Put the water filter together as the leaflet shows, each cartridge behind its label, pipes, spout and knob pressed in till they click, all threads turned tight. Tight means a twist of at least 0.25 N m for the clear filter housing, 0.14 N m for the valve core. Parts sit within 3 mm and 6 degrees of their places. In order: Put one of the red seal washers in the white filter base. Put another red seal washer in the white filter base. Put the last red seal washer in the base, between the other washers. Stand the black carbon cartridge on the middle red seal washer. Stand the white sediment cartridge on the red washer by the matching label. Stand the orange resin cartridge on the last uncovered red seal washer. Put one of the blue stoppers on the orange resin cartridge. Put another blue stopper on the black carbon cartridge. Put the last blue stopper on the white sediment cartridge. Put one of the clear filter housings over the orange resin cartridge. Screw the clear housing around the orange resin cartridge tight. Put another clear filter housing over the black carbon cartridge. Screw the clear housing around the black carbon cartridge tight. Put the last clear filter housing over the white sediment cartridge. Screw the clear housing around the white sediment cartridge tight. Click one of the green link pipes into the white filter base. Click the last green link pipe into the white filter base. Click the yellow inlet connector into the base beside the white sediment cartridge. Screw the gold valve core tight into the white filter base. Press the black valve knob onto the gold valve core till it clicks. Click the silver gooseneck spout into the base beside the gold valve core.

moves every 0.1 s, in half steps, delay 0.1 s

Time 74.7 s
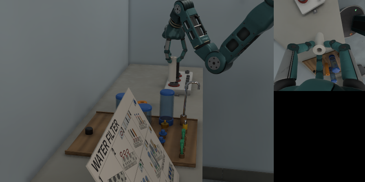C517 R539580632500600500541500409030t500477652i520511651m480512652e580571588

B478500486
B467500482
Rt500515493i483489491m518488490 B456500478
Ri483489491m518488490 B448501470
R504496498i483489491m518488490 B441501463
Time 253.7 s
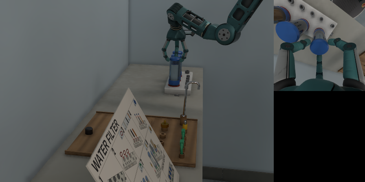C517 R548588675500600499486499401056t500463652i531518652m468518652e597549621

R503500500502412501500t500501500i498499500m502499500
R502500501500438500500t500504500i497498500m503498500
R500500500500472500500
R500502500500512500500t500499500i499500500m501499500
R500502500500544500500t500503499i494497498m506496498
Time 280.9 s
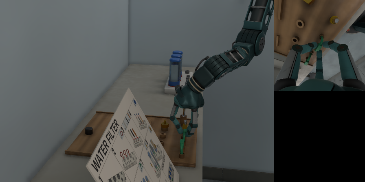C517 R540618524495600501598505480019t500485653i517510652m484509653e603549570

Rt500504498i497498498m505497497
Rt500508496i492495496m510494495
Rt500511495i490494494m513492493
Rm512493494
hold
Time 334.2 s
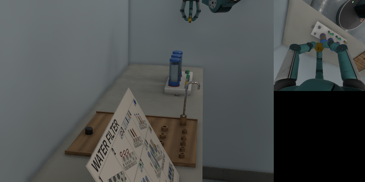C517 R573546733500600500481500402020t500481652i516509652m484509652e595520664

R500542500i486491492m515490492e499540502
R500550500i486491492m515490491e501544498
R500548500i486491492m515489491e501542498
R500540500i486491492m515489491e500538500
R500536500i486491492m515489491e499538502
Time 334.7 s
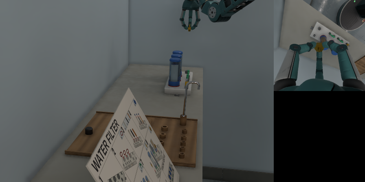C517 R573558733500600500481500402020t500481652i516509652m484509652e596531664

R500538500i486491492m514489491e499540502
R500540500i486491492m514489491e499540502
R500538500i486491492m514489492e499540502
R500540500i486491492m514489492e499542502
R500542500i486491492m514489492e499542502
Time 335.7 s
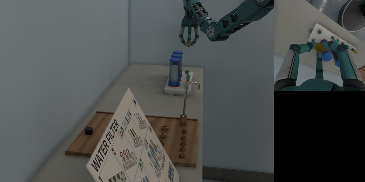C517 R573581733500600500481500402020t500481652i516509652m484509652e596553664

R498538499i486490492m514489492e499538502
R498538499i486490492m514489492e499538502
R500538500i486490492m514489492e499538502
R500540500i486490492m514489492e499540502
R500542500i486490492m514489492e500542500
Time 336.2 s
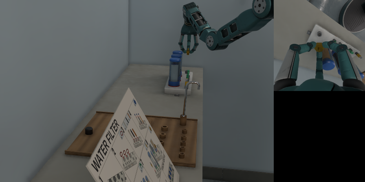C517 R573591733500600500481500402020t500481652i516509652m484509652e596564664

R500540500i486490492m514489492e500540500
R500536500i486490492m514489491e499538502
R500538500i486490492m514489491e499540502
R501542498i486490492m514489492e500542500
R501540498i486490492m514489492e500540500
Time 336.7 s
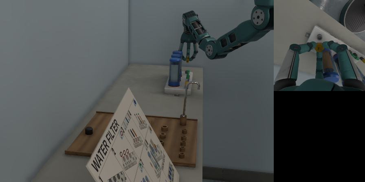C517 R573602733500600500481500402020t500481652i516509652m484509652e595575664

R500536500i486490492m514489492e499538502
R500530500i486490492m514489492e497536503
R500522500i486490492m514489492e497530503
R500514500i486490492m514489492e499518502
Ri486490492m514489492
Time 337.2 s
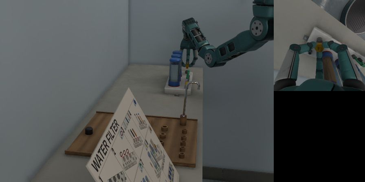C517 R573611733500600500481501402020t500481652i516509652m484509652e595585664

Ri486490492m514489492
Ri486490492m514489492
Ri486490492m514489492
Ri486490492m514489492
Ri486490492m514489492
R501506498i486490492m514489492
R503510497502500501500i486490492m514489492
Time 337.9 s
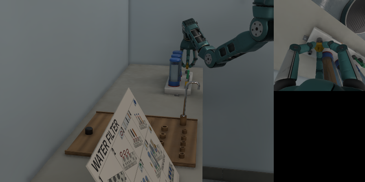C517 R573611733500600500481500402020t500481652i516509652m484509652e595585664

R501512498t500513494i486490492m514489492
R500514500i486490492m514489492
R500514500i486490492m514489491
R501514498i486490492m514489491
R501510498i486490492m514489492
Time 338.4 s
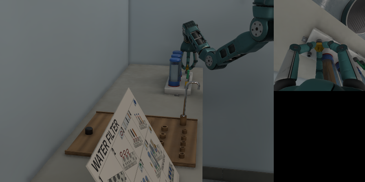C517 R573614733500600501481501402020t500481652i516509652m484509652e596588663

R500506500500502500500i486490492m514489492
R498504499500512500500i487490492m514489492
R498504499500526500500i487490492m514489492
R498504499500542500500i487490492m514489492
R498504499500556500500i487490493m514489492
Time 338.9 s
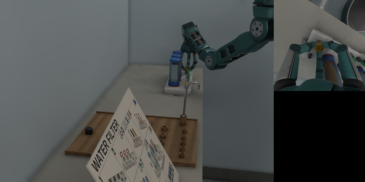C517 R573615733500600501472501404020t500481652i516509652m484509652e595587663

R498504499500566500500i487490493m514489492
R498504499498572499500i487490493m514489492
R498504499498572499500i487490493m514488492
R498504499500568500500i487490493m514488492
R500504500500558500500i487490493m513488492
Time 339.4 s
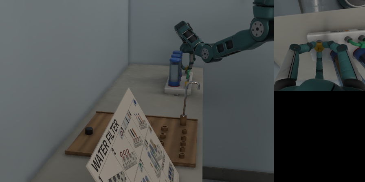C517 R573615733500600501424501435020t500481652i516509652m484509652e590578666

R500504500498544499500i487490493m513488492
R500504500498526499500i487490493m514488492
R500504500500514500500i487490493m514488492
Ri487490493m514488492
Ri487490493m513488492
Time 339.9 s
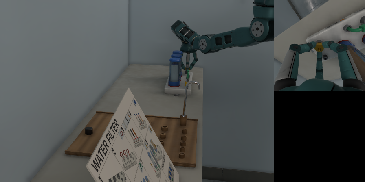C517 R573615733501600501406501465020t500481652i516509652m484509652e588569670

Ri487490493m514488492
Ri487490493m514488492
Rt500509496i491493495m510492495
R500502500497502500500t500503499i497498499m503497499
R500500500497496500500t500499500i501500500m499500500
R500500500497466500500t500499500i501501500m499501500
R498502499499432502500t500498500i501501500m499501500
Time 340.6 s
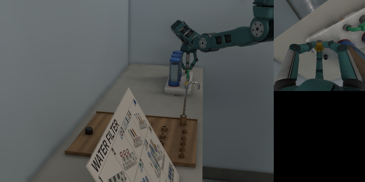C517 R573615733501600500406501465023t500480652i517510652m483510653e588568670

R498502499500406500500t500498500i502501500m498501500
R500500500500396500500t500502499i498499499m503498499
R500498500500402500500t500508497i492495496m509495496
R500500500500418500500t500512496i487492494m514492494
R502500501502452501500t500513495i486492493m514492493
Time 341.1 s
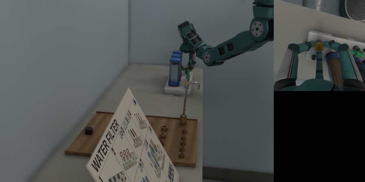C517 R573615733501600499459500409026t500477652i518510652m482510652e594584664

R500498500502488501500
R500500500500532500500
R500500500500570500500
R500500500500594500500
R500500500500604500500
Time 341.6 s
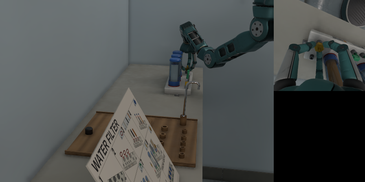C517 R573616733500600500456500410023t500479652i517510652m483510652e594584664

R500498500500598500500
R501498498501582498500t500507497i491494496m509495496
R501498498500550497500t500502499i497498499m503498499
R501498498498512499500t500499500i501500500m499500500
R500498500499466502500t500498500i501501500
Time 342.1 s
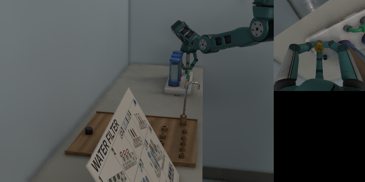C517 R573616733501600500406501466023t500479652i517510652m483510652e588568670

R500500500500430500500t500498500i502501500m499501500
R500500500500406500500t500498500i502501500m498501500
R498500499500396500500t500503500i500500501m501500500
R501500498500402500500t500503499i497498499m504497498
R503500500500418500500t500507497i491495496m510494496
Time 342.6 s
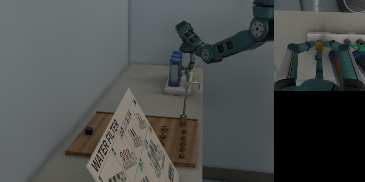C517 R573615733501600499444500417029t500477652i520511652m480511653e592582665

R502500501500452500500t500510495i487492493m514492493
R500500500502488501500t500509496
R500500500502532501500
R500500500500570500500t500504499i493496497m507496497
R500500500500594500500
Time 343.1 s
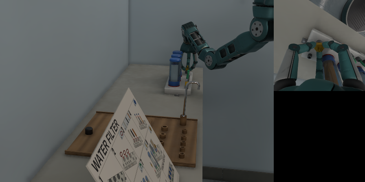C517 R573616733500600500470500405021t500480651i516509651m484509651e595586663

R500500500500604500500
R500500500500598500500t500506497i492495496m509495495
R500500500500582500500t500505498i494496497m507496497
R501500498500550500500t500501499i498499499m502499499
R501500498498512499500t500499500i501500500m499500500
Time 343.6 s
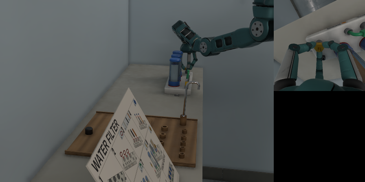C517 R573616733500600500409500459021t500480651i516509651m484509651e589570669

R500500500498466499500t500498500i501501500m499501500
R500500500500430500500t500498500i502501500m499501500
R501500498500406500500t500497500i502501500m498501500
R501500498500396500500t500501501i502501501
R500500500500402500500t500501500i499499500m503498499
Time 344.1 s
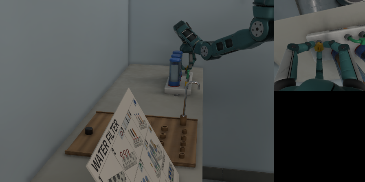C517 R573616733500600499429500430028t500477652i519511651m481511652e591578666

R500500500502418501500t500505498i493496497m508495497
R502500501502452501500t500509496i487493494m513492494
R500500500500488500500t500509496i488493494m512493494
R500500500500532500500t500507497
R500500500500570500500
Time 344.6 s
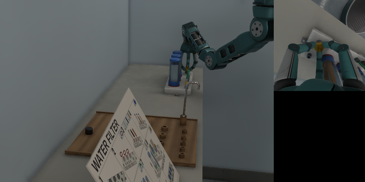C517 R573616733500600500479500402021t500480651i516510651m484509651e596587663

R500500500500594500500
R500500500500604500500
R500498500500598500500
R501498498501582498500t500505499i493496497m508496497
R501498498501550498500t500501499i498499499m502499499
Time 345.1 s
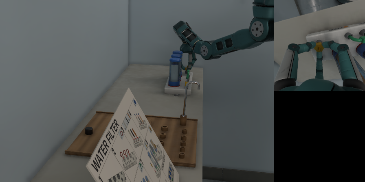C517 R573616733500600500415500447021t500480651i516509651m484509651e590574668

R501498498498512499500t500499500i501500500m499500500
R501500498497468500500t500499500i501501500
R500500500499430502500t500498500i502501500m499501500
R500500500500406500500t500497500i502501500m498501500
R500500500500396500500t500501501i500500501m498501501
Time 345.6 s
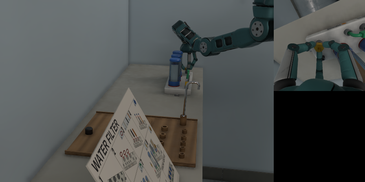C517 R573616733500600499417500444025t500478651i518510651m482510652e590574668

R501500498500402500500i498499502
R501500498502418501500t500498500i500500501m501500500
R500500500502450501500t500502498i495497497m506496497
R500500500500488500500t500509497i488493494m514492494
R500502500500534500500t500511496i487492493m514492493
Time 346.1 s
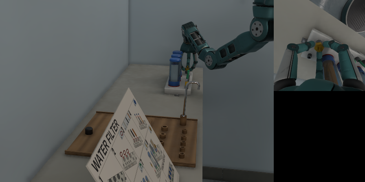C517 R573615733500600500479500402026t500476651i518510652m482510652e596587663

R500500500500570500500t500507498i490494495m510494496
R500500500500594500500t500504499i492496497m508495497
R500500500500604500500t500505499
R500500500500598500500t500506498i491495496m509495496
R500500500501582498500t500505498i493496497m507496497
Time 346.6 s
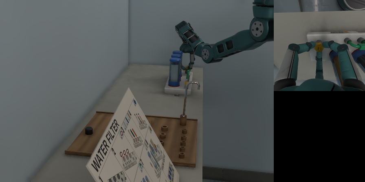C517 R573616733500600500426500433022t500479651i516509652m484509651e591578666

R501500498500548497500t500501499i498499499m502499499
R501500498498512499500t500499500i501500500m499500500
R500500500499468502500t500498500i501501500m499501500
R500502500499430502500t500498500i502501500m499501500
R501502498500406500500t500497500i502501500m498501500
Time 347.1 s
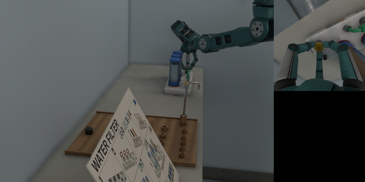C517 R573615733500600500410500457025t500478652i518510652m483510652e589570669

R501500498500396500500t500502501i498499501m502499501
R500500500500402500500m499500501
R502498501502418501500t500499500i499500500m501499500
R502500501502450501500t500503498i494496496m506497497
R500500500500488500500t500507496i489494493m511494494
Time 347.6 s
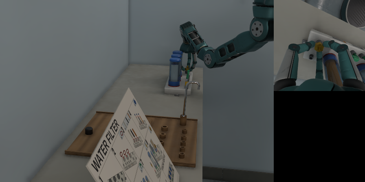C517 R573616733500600500472500404027t500477653i518511653m482511653e595586663

R500500500500534500500t500509496i488493493m512493493
R500500500500570500500t500505498i491495495m509495495
R500498500500594500500t500502499i494496497m507496497
R500498500500602500500t500503499i493496497
R500498500501598498500t500504498i492495496m508495496
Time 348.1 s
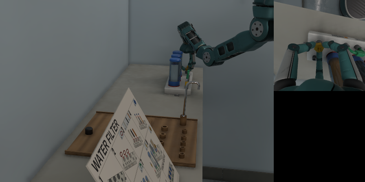C517 R573616733500600500440500420022t500479651i516509651m484509651e592582665

R500498500501582498500t500505498i490495495m510494495
R500498500501548498500t500506497i489494494m511494494
hold
Rt500506498
Ri490494495
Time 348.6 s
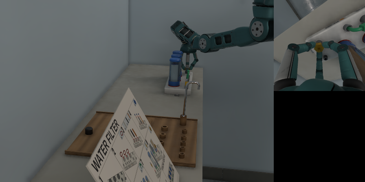C517 R573616733501600500406501466022t500480650i516509651m484509651e588568670

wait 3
R502496501
hold
hold
R500496500500502500500t500504498i492496496m508496496
R500496500500500500500t500501499i498499499m502499499
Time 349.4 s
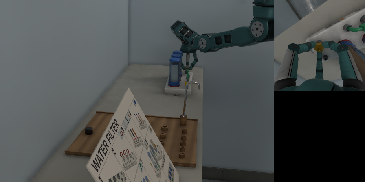C517 R573616733501600500406501465022t500480651i516509651m484509651e588568670

R500496500499470502500t500499500i501500500m499500500
R500496500499434502500t500499500i501501500m499501500
R501500498500408500500t500498500i501501500m498501500
R501502498500396500500t500497502i501501501m500500501
R501502498500402500500t500500501i498499500m502499500
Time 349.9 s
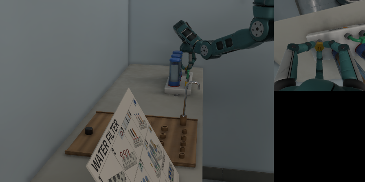C517 R573615733500600500428500431026t500478651i518511652m482510651e591578666

R503500500500416500500t500505499i492495497m508496497
R503500500500448500500t500510496i487492493m512493494
R502500501500482500500i487493493m512493494
R500500500500528500500
R500500500500566500500t500503499i493496497m507496497
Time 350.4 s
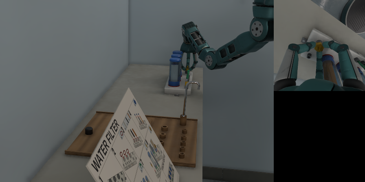C517 R573616733501600500479500402022t500480651i517510651m484509651e596587663

R500500500500594500500m508496496
R500500500500604500500
R500500500501600498500t500504498
R500500500501584498500i494497497m506496497
R500498500500552500500t500501499i498499499m502499499
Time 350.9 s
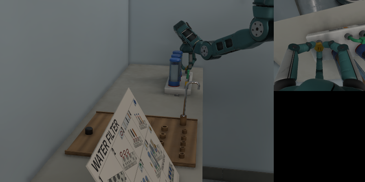C517 R573616733500600500416500445023t500479651i517510651m484509651e590574668

R502498501500516500500t500499500i501500500m499500500
R500500500500472500500t500499500i501501500m499501500
R500500500500434500500t500498500i501501500m499501500
R501500498500408500500t500497500i502501500m498501500
R501500498500396500500t500500501i499500501m501500501
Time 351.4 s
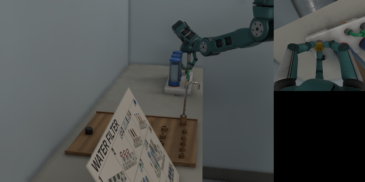C517 R573616733500600500416500445026t500478651i518511652m482510651e589574668

R501500498500402500500t500502501i497498501m502499501
R500500500500416500500m500500501
R502500501500448500500t500501500i497499499m502499499
R500500500500482500500t500504498i492496495m507496496
R500500500500528500500t500507497i489494494m512493494
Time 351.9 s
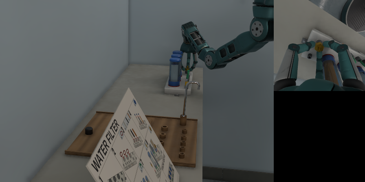C517 R573615733500600500478500402026t500478652i518510653m482511653e596587663

R500500500500566500500t500503499i494497497m506496497
R500500500500592500500t500503499i493496497m507496497
R500500500500604500500t500504498i492496496m508496496
R500498500501600498500i492495496m508495496
R500498500501584498500i493496497m507496497
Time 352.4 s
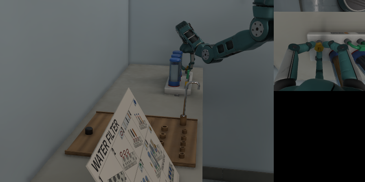C517 R573616733500600500427500431023t500479651i517510652m483510652e591578666

R500498500500552500500t500501500i498499499m502499499
R500498500500518500500t500499500i501500500m499500500
R500498500500472500500t500498500i501501500m499501500
R500500500500434500500t500498500i502501500m499501500
R501500498500408500500t500497500i502501500m498501500
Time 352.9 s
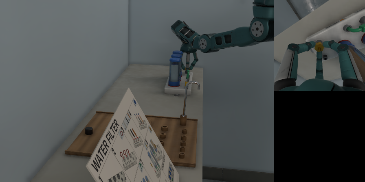C517 R573615733500600500409500458026t500478651i518511652m482510652e589570669

R500500500500396500500t500501501i498499501m501499501
R500500500500400500500t500503501m503498501
R501500498500416500500i497498500
R503500500500448500500t500501499i496498498m502499498
R502502501500484500500t500505497i491495495m508496495
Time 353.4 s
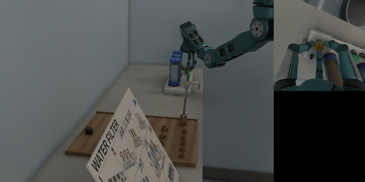C517 R573615733500600500471500404027t500477653i519511653m482510653e595586663

R502502501500528500500t500509496i487493493m512493493
R500500500500566500500t500507497i489494495m510494495
R500500500500592500500i491495496m509495496
R499500502500604500500i491495496m510494496
R500498500501600498500t500507497i490494495m511493495
